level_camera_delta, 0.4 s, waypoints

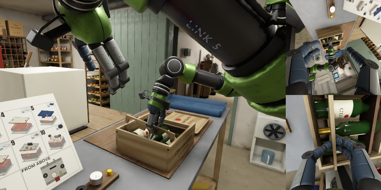R 50 270 612, -5 96 26, 55 -19 81, 3, tips 0 -10 145, 12 10 146, -12 9 146. L -80 37 342, 7 80 60, -72 -38 59, 70, tips 0 44 145, 12 -43 147, -12 -43 147. Base. Camera 408, 0 23 97, 100 -2 0

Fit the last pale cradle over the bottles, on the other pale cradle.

R502512499497500497497t500513494i500490496m500489495 L500500500500500500501t500499500i500499500m500499500 B500500500
